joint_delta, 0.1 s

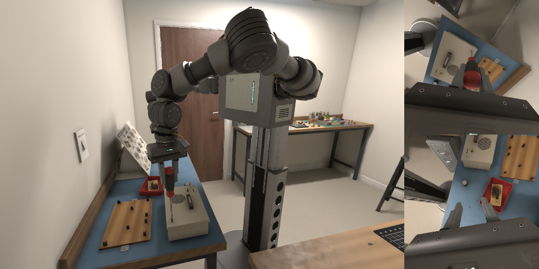R joints 86 62 -100 119 -52 13 -126, 423 -250 213, -4 57 -82, 100 7 0, 44. L joints 106 14 -123 87 -62 18 69, 574 152 231, -1 -1 -100, 100 -6 0, 29. Torso joints 886. Base. Camera 762 637 518, -52 -81 -27, -84 54 0

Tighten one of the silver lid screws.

R499498500497500501499500 L516484456502542519183472 B500500500
